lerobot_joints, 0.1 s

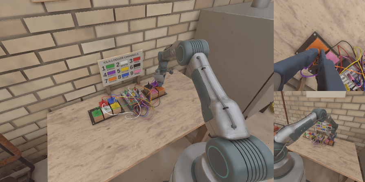R joints 24 61 62 2 59 -50, 676 -286 104, -1 4 -100, -41 91 4, 6. Torso joints 283. Base. Camera 45 324 760, 66 -40 -64, -54 -84 -3
{"j1.pos": 24.5, "j2.pos": 60.7, "j3.pos": 62.0, "j4.pos": 1.8, "j5.pos": 58.6, "j6.pos": -49.6, "grip.pos": 7, "t1.pos": 282.7, "forward.pos": 0.0, "left.pos": 0.0, "turn_left.pos": 0.0}

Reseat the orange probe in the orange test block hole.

{"j1.pos": 24.4, "j2.pos": 61.4, "j3.pos": 62.7, "j4.pos": 1.5, "j5.pos": 57.5, "j6.pos": -49.4, "grip.pos": 0, "t1.pos": 282.2, "forward.pos": 0.0, "left.pos": 0.0, "turn_left.pos": 0.0}
